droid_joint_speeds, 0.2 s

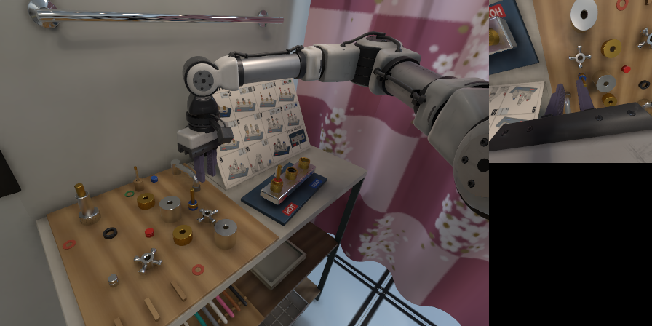R joints 36 96 -94 110 95 -85 55, 683 146 112, -2 -1 -100, -30 95 0, 24. Torso joints 655. Base. Camera 232 351 451, 70 -49 -53, -54 -84 5

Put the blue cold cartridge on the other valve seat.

[-0.34, -0.04, -0.15, -0.30, -0.06, 0.12, 0.03, 0.78, -0.001, 0.000, 0.000, 0.00]
